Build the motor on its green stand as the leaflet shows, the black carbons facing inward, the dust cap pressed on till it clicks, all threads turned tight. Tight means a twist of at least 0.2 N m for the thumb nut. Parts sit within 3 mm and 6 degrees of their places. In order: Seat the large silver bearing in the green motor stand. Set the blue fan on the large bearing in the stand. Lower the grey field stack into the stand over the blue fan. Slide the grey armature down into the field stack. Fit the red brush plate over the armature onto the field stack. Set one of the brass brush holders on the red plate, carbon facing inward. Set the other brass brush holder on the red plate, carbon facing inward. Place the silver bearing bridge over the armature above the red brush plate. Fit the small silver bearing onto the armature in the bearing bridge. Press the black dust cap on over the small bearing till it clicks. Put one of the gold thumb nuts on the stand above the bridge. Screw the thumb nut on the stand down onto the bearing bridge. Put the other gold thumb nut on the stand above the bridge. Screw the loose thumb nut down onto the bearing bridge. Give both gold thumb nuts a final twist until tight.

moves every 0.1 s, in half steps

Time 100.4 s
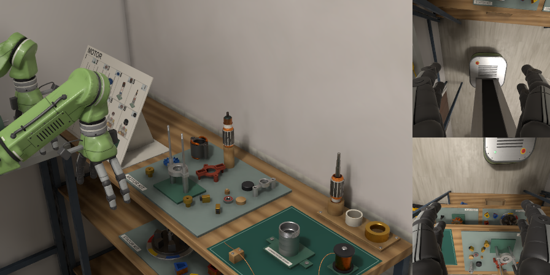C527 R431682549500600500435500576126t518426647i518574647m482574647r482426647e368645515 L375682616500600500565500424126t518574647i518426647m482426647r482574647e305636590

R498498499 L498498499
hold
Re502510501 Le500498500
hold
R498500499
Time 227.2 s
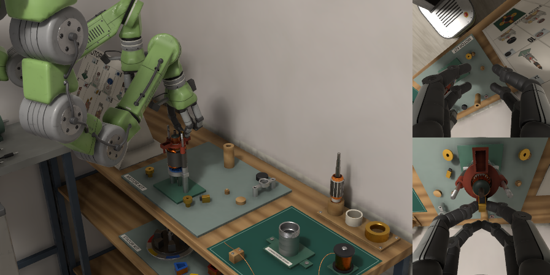C527 R480682622519597514440500580006t519491646i518513646m482505645r482495645e432654554 L443668648501600500498500600033t518525646i518476646m482475647r482524647e375630619

R497490498
R498486499
R498486499
R499490497
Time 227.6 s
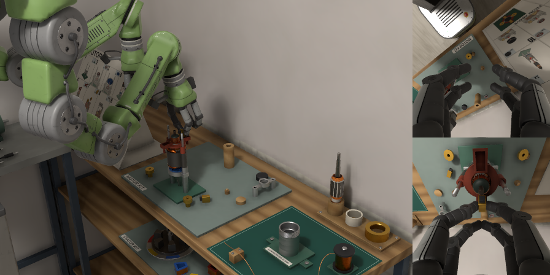C527 R480680622519597514440500580006t519491646i518513646m482505645r482495645e432654554 L443668648501600500498500600033t518525646i518476646m482475647r482524647e375630619

hold
hold
hold
R497498498508500486500t500517491i500471484e481508477
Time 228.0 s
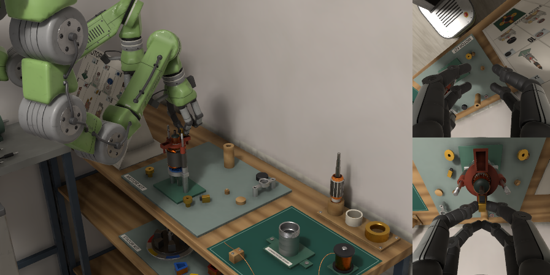C527 R480680622520597515440500580006t519491646i518513646m482505645r482495645e432653554 L443668648501600500498500600033t518525646i518476646m482475647r482524647e375630619

R495498497517500475500
R493496496523500469500
R494496494525500470500
R496502495518498478500
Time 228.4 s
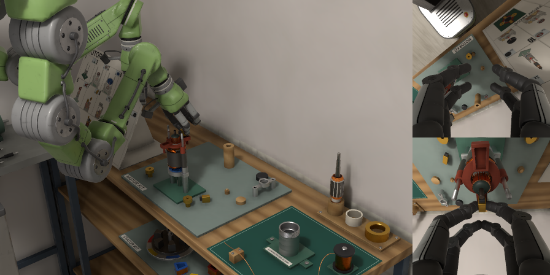C527 R479679622539588529440500580006t519491646i518513646m482505645r482495645e425659544 L442668648501600500498500600033t518525646i518476646m482475647r482524647e375630619

R498506496510500487500
R500506500504500493500
L500500500
R498500499
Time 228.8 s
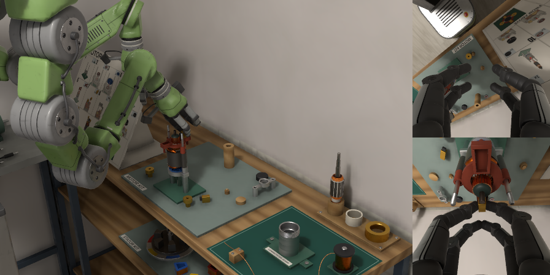C527 R480680622542585531440501580006t519491646i518513646m482505645r482495645e423660540 L443668648501600500498500600033t518525646i518476646m482475647r482524647e375630619

R495500497
hold
R498500499
hold
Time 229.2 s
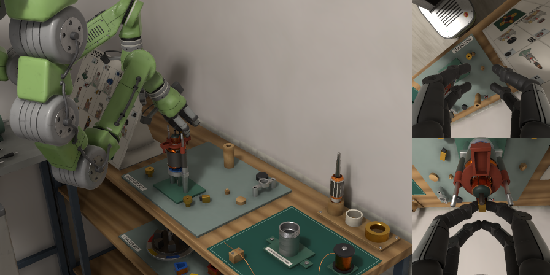C527 R479680622542585531439501580006t519491646i518513646m482505645r482495645e423660540 L443668648501600500498500600033t518525646i518476646m482475647r482524647e375630619

R502502501
R500506500
R498508499
R498506496
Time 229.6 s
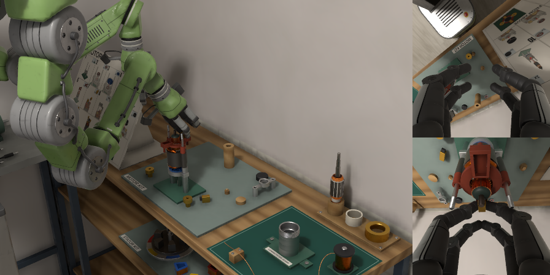C527 R479682622542585531439501580006t519491646i518512646m482505645r482495645e423660540 L443668648501600500498500600033t518525646i518476646m482475647r482524647e375630619

R499504497
hold
hold
Rt500514494i500478489m500481490r500520489
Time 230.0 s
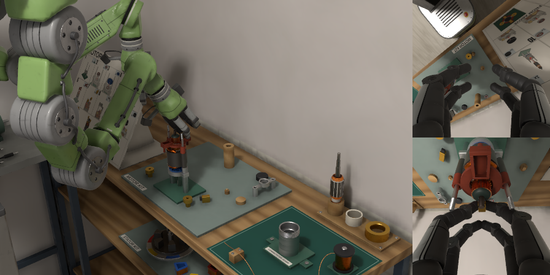C527 R479682622542585531439500580006t519491646i518513646m482505645r482495645e423661539 L443668648501600500498500600033t518525646i518476646m482475647r482524647e375630619

Rt500505498i500492497m500493497r500507497
Rt500499500i500501500m500501500r500499500
Rt500499500i500501500m500501500r500499500
Rt500498500i500501500m500501500r500499500
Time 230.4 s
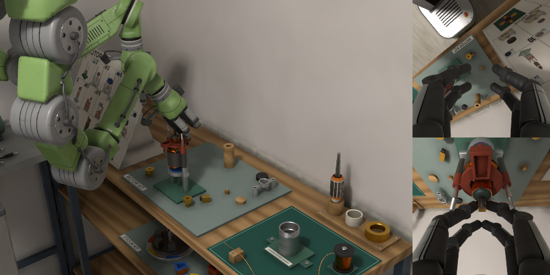C527 R479682622542585531440501580010t519489646i518515646m482507645r482493646e423661539 L443668648501600500498500600033t518525646i518476646m482475647r482524647e375630619

Rt500498500i500502500m500502500r500498500
Rt500494500i500505500m500507500r500493500
Rt500493500i500508500m500509500r500490500
Rt500495500m500509501r500490501
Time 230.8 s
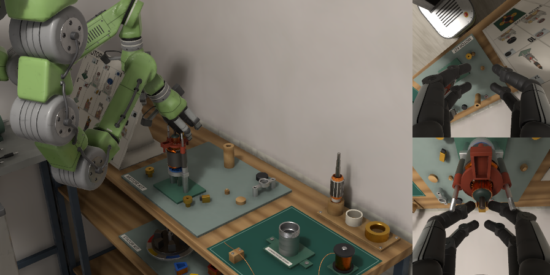C527 R479682622542585531440501580022t519482646i518520646m482514645r482486646e423661539 L443668648501600500498500600033t518525646i518476646m482475647r482524647e375630619

Ri500502500m500506501
Ri500498501
hold
R498498499m500501500
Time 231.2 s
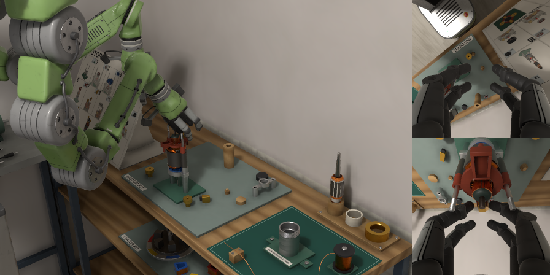C527 R479682622542585531440501580022t519481646i518520647m482518646r482482647e423661539 L443668648501600500498500600033t518525646i518476646m482475647r482524647e375630619

hold
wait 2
R499476497
R501456494498504503500
R515450474491518515500
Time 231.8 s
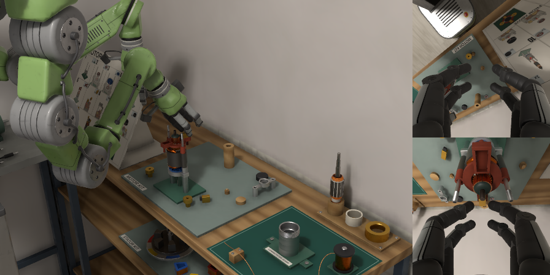C527 R480678622542586531440500580022t519481646i518519647m482519646r482482647e424660541 L443668648501600500498500600033t518525646i518476646m482475647r482524647e375630619

R531460451483532529500
R543488435478544541500
R551522426478552549500
R552556424482552550500
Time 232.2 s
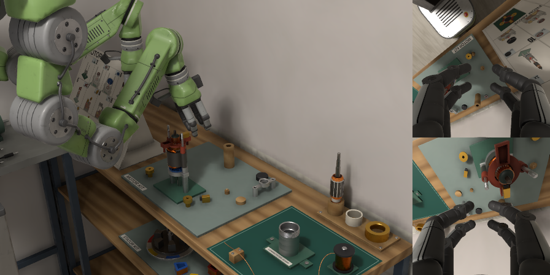C527 R487675609522597509466500594022t519481646i518519647m482519646r482482647e432652550 L443668648501600500498500600033t518525646i518476646m482475647r482524647e375630619

R546578430487546546500
R529600452492530530500
R512614477496514514500
R501616494
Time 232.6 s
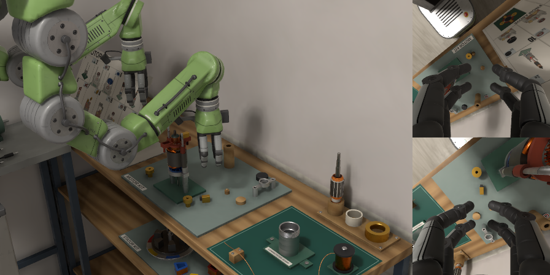C527 R494696599499600499488501599022t519481646i518519647m482519646r482482647e438655550 L443668648501600500498500600033t518525646i518476646m482475647r482524647e375630619

R498608499
R497586501502500497500
R497562501
R497532501
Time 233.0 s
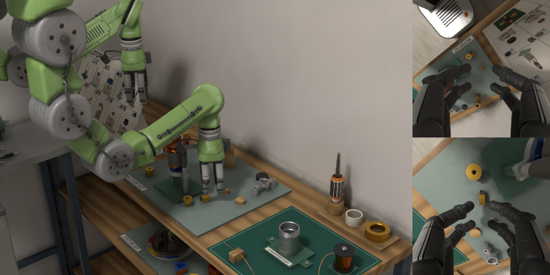C527 R494714599500600499489500599022t519481646i518519647m482519646r482482647e437661548 L443668648501600500498500600033t518525646i518476646m482475647r482524647e375630619

hold
hold
hold
R499510502
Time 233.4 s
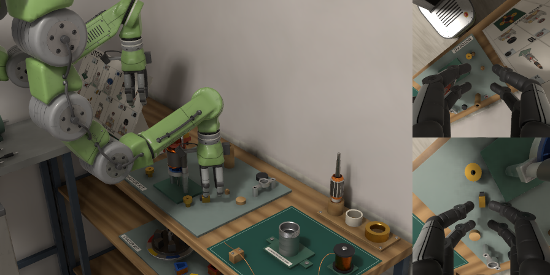C527 R494716599500600500489500599022t519481646i518519647m482519646r482482647e436661548 L443668648501600500498500600033t518525646i518476646m482475647r482524647e375630619

R500524504500498500500
R499526502
R500520500
R498512499
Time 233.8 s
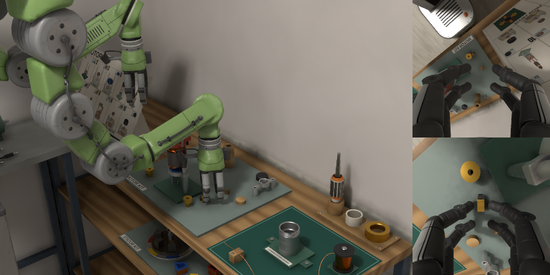C527 R494721599500600500488500599022t519481646i518519647m482519646r482482647e436662548 L443668648501600500498500600033t518525646i518476646m482475647r482524647e375630619

hold
hold
Rt500502500i500496499m500498500r500503500
Rt500504500i500494499m500496500r500505500
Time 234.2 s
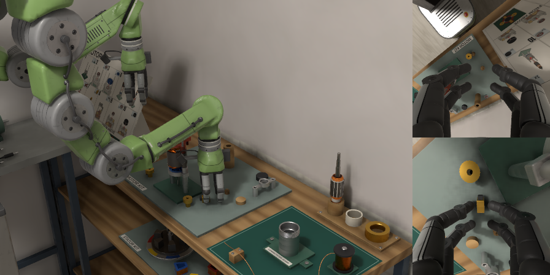C527 R494721599500600500488500599019t519482646i518518647m482518646r482483647e436662548 L443668648501600500498500600033t518525646i518476646m482475647r482524647e375630619

Ri500494500r500505500
Rt500504500i500495500m500496500r500505500
Rt500504500i500495500m500496500r500505500
Rt500504500i500495500m500496500r500505500
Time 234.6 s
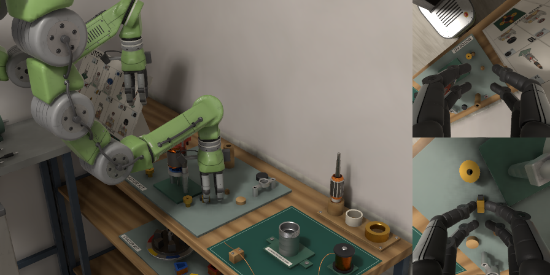C527 R494721599500600500488500599010t519487647i518513647m482513646r482488647e436662548 L443668648501600500498500600033t518525646i518476646m482475647r482524647e375630619

Rt500499500i500499500m500496500r500506500
Rm500496500r500506500
Ri500500499m500496500r500505500
Rm500495500
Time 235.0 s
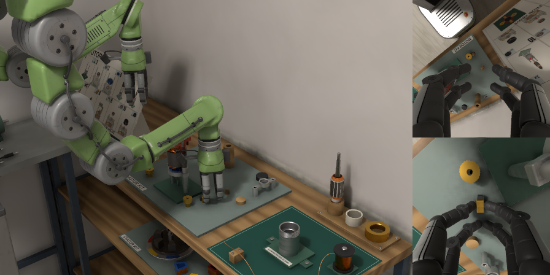C527 R494721599500600500488500599011t519485647i518512647m482509647r482494647e436662548 L443668648501600500498500600033t518525646i518476646m482475647r482524647e375630619

Rm500495500
Rt500503499i500495498m500496498r500506497
Rt500511496i500483493m500485492r500517491
Rt500518492i500474487m500476486r500527484
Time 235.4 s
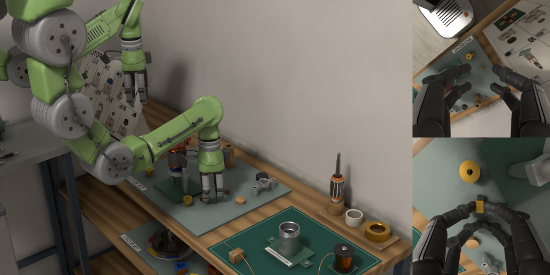C527 R494721599500600500488500599007t519487646i518510646m482507646r482496646e436662548 L443668648501600500498500600033t518525646i518476646m482475647r482524647e375630619

Rt500520490i500472485m500473483r500529482
hold
Rm500473484
hold
hold
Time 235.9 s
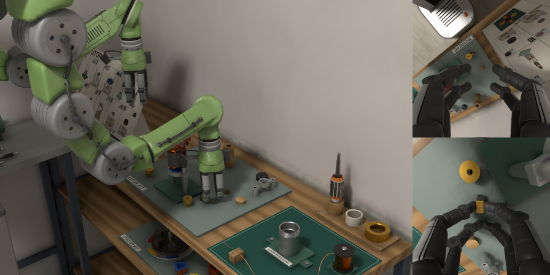C527 R494721599500600500488500599006t519488646i518509646m482506646r482497646e436662548 L443668648501600500498500600033t518525646i518476646m482475647r482524647e375630619

R498478499
R498454499
R498422499
R498400499
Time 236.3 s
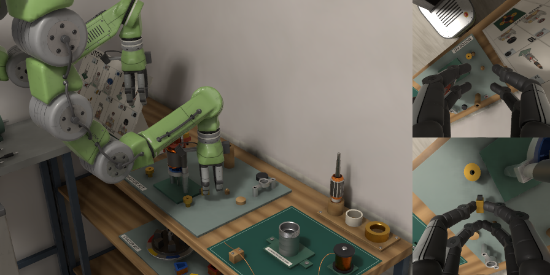C527 R494713599500600500488500599006t519488646i518509646m482506646r482497646e436661548 L443668648501600500498500600033t518525646i518476646m482475647r482524647e375630619

R498384499
R498380499
R497384501499498502500
R497390501499494502500
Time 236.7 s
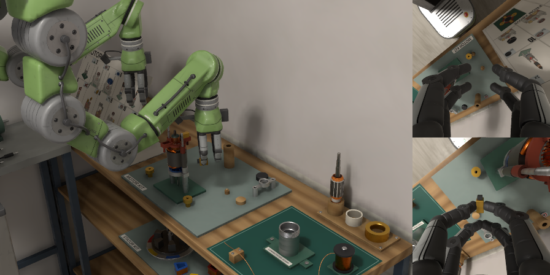C527 R494689599501600500487500599006t519488646i518509646m482506646r482497646e439653551 L443668648500600500498500600033t518525646i518476646m482475647r482524647e375630619

R492406502499474502500
R482424503500448500500
R475448506498430499500
R473468507498424499500
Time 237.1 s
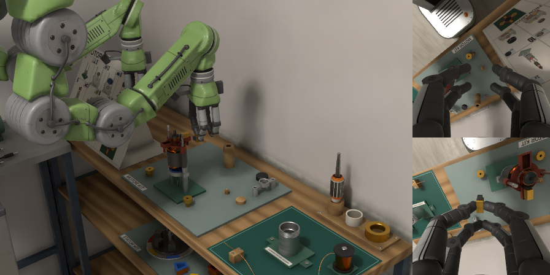C527 R491673600501600500456500590006t519488646i518509646m482506646r482497646e438639551 L443668648501600500498500600033t518525646i518476646m482475647r482524647e375630619

R474484505499422502500
R475490506499422502500
R475492506500422500500
R473494507500422500500
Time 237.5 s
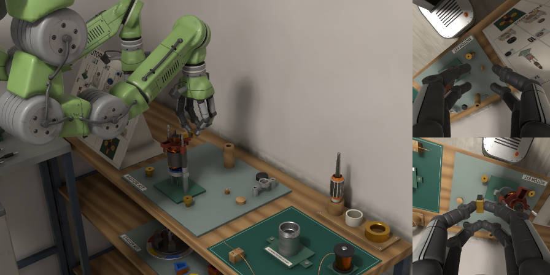C527 R486670602500600500415500553006t519488646i518509646m482506646r482497646e435634549 L443668648500600500498500600033t518525646i518476646m482475647r482524647e375630619

R473494507500420500500
R474494505500422500500
R474494505500422500500e490498497
R474494505500422500500e490502497
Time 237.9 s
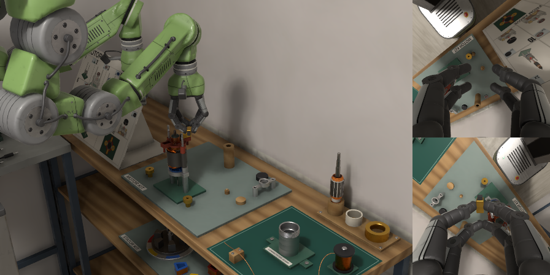C527 R480669603500600500400500499006t519488646i518509646m482506646r482497646e432631548 L443668648501600500498500600033t518525646i518476646m482475647r482524647e375630619

R474494508500422500500e492502498
R475494506500422500500e492500498
R474494505500422500500e492500498
R474492505500420500500e492498498
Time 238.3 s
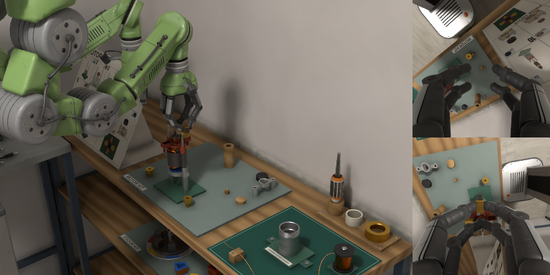C527 R475668605501600500416500445006t519488646i518509646m482506646r482497646e430632547 L443668648501600500498500600033t518525646i518476646m482475647r482524647e375630619

R474492505500420500500e494500499
R474494505499422502500e494498499
R473494507499422502500e494496499
R473494507500422500500e492498498
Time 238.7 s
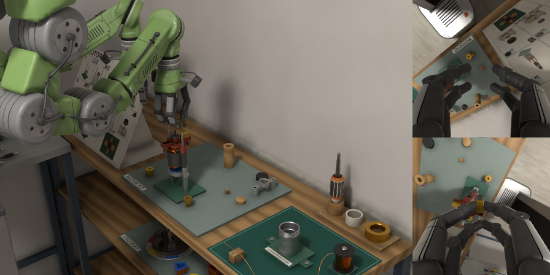C527 R470667606500600500459500409006t519488646i518509646m482506646r482497646e429631547 L443668648501600500498500600033t518525646i518476646m482475647r482524647e375630619

R474496505500420500500e493500496
R474496505500420500500e493500496
R475498506500422500500e493500496
R475504506500422500500
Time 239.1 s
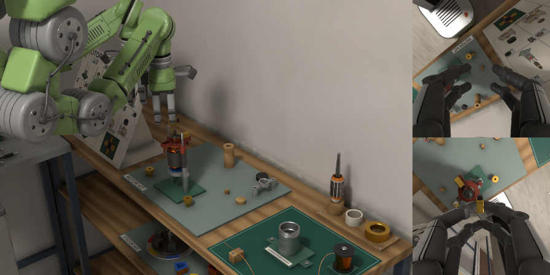C527 R465666608501600500515500401006t519488646i518509646m482506646r482497646e427631546 L443668648501600500498500600033t518525646i518476646m482475647r482524647e375630619

R476524505500426500500
R476548505502434501500
R485558502502456501500
R493554500500480500500
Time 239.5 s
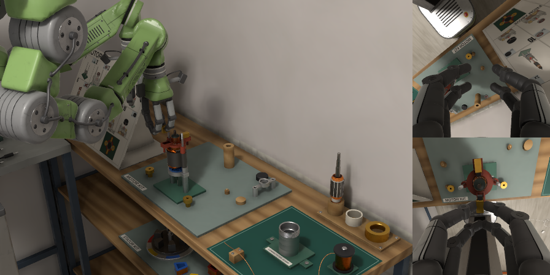C527 R461675609500600500557500418006t519488646i518509646m482506646r482497646e426635544 L443668648501600500498500600033t518525646i518476646m482475647r482524647e375630619

R498536499
R498516499
hold
hold
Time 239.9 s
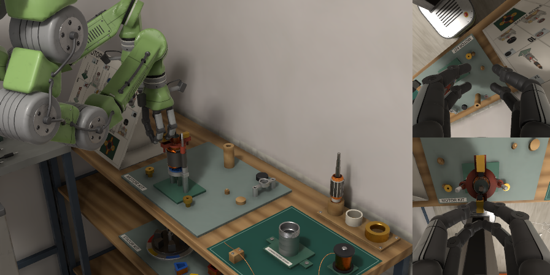C527 R460680609500600500559500419006t519488646i518509646m482506646r482497646e425638544 L443668648501600500498500600033t518525646i518476646m482475647r482524647e375630619

R499500495500496500500
R500504493500492500500
R501506494500492500500
R500506496
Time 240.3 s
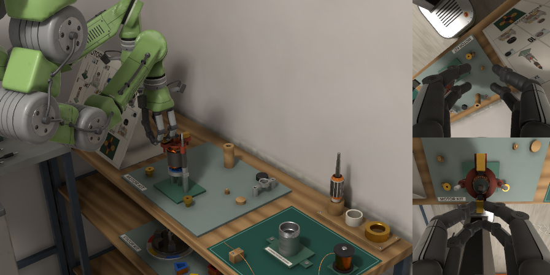C527 R461681608500600500562500422006t519488646i518509646m482506646r482497646e425639543 L443668648501600500498500600033t518525646i518476646m482475647r482524647e375630619

R498504496
R497504498
R497502501
R500502500
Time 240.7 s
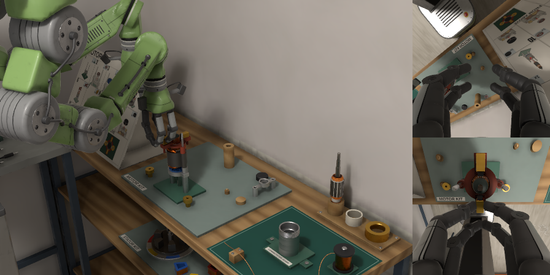C527 R461682608500600500563500422006t519488646i518509646m482506646r482497646e425639543 L443668648501600500498500600033t518525646i518476646m482475647r482524647e375630619

hold
hold
R499500497
R498502496
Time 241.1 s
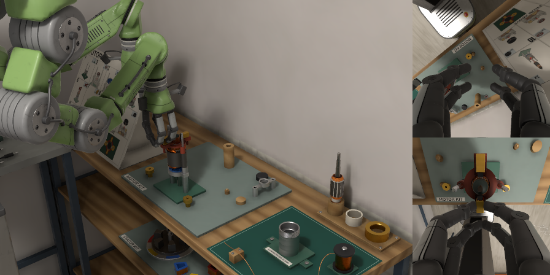C527 R461682608500600500563500422006t519488646i518509646m482506646r482497646e425639543 L443668648501600500498500600033t518525646i518476646m482475647r482524647e375630619

R497504498
R498506499
R500506500
hold
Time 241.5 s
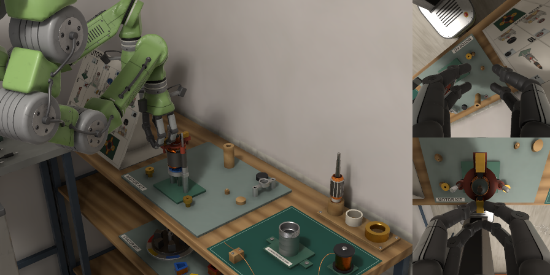C527 R461683608500600500563500422006t519488646i518509646m482506646r482497646e425640543 L443668648501600500498500600033t518525646i518476646m482475647r482524647e375630619

hold
hold
Rt500510496i500486494m500486493r500515492
Rt500499500i500499500m500499500r500501500
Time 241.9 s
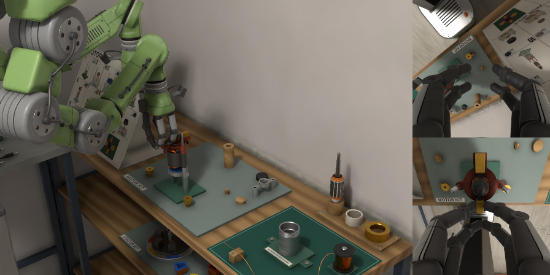C527 R461683608500600500563500422006t519487646i518510646m482507646r482497646e425640543 L443668648501600500498500600033t518525646i518476646m482475647r482524647e375630619

Ri500501500m500501500r500499500
Rt500499500i500501500m500501500r500499500
Rt500499499i500502499m500501499r500498499
Rt500498499i500502499m500502499r500498499
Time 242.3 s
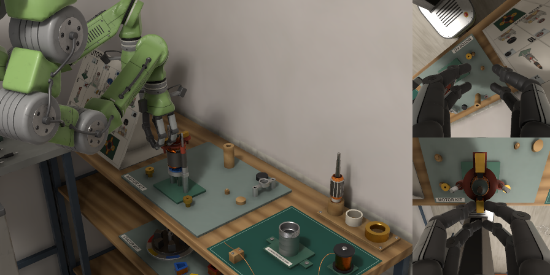C527 R461683608500600500563500422011t519485646i518512646m482509646r482494647e425640543 L443668648501600500498500600033t518525646i518476646m482475647r482524647e375630619

Rt500493500i500507500m500509500r500490500
Rr500488501
Rt500497501i500505501m500508501
Rt500501501
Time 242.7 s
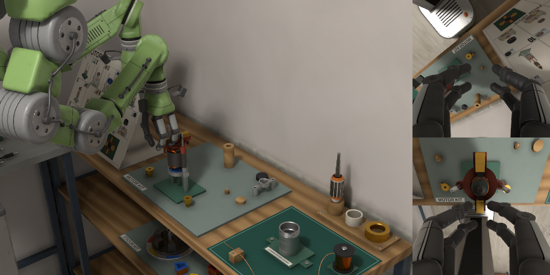C527 R461683608500600500563500422023t519479646i518518646m482517646r482484647e425640543 L443668648501600500498500600033t518525646i518476646m482475647r482524647e375630619

Rr500497500
hold
hold
hold
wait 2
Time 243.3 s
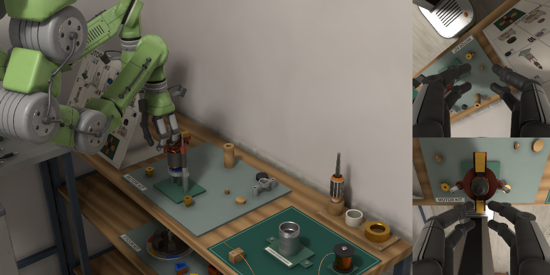C527 R461683608500600500563500422022t519481647i518519646m482519646r482481647e425640543 L443668648501600500498500600033t518525646i518476646m482475647r482524647e375630619

R498478499
R503456499t500499500i500502500m500502500r500499500
R523436500
R548432498e524466526
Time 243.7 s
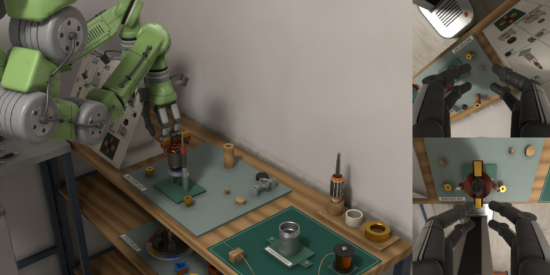C527 R464674608500600500563500422024t519480647i518520646m482520646r482480647e426635544 L443668648501600500498500600033t518525646i518476646m482475647r482524647e375630619

R580448499
R604474501500502500500
R617492500
R617504500
